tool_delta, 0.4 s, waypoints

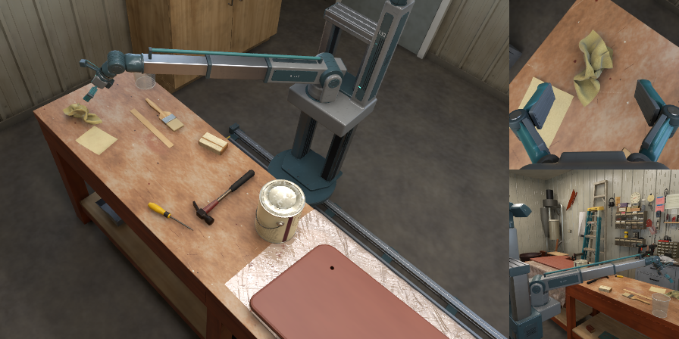R -587 1347 1456, -62 78 5, 9 0 100, 96. Base. Camera 2383, 7 78 62, 100 -9 0

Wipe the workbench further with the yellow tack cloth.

R505500491500500500500 B500500500
